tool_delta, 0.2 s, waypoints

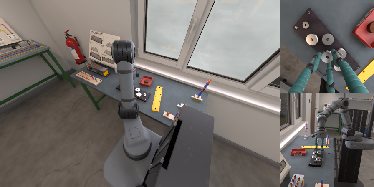R -79 609 586, 0 100 1, 50 -1 87, 42. Base. Head -59 49. Camera 670, 0 75 66, 100 0 0

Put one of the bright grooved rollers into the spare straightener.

R501500499499500500491
